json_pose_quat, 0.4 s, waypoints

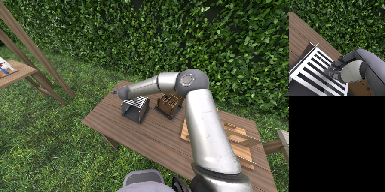R 565 21 993, 14 7 -99, 81 -58 7, 0, tips 12 34 104, 20 43 106, 5 45 105, -9 36 47. Base. Camera 130 -8 1496, 66 -6 -75, -9 -100 0
{"arm": {"position": [0.565, 0.021, 0.993], "rotation": [0.002, 0.886, 0.457, 0.076], "gripper": 0.000, "thumb": [0.012, 0.034, 0.104], "index": [0.020, 0.043, 0.106], "middle": [0.005, 0.045, 0.105], "ring": [-0.009, 0.036, 0.047]}, "base": [0.000, 0.000, 0.000]}

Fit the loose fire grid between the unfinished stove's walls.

{"arm": {"position": [0.566, 0.020, 0.943], "thumb": [0.014, 0.044, 0.101], "index": [0.019, 0.038, 0.104], "middle": [0.005, 0.041, 0.102], "ring": [-0.009, 0.035, 0.048]}}
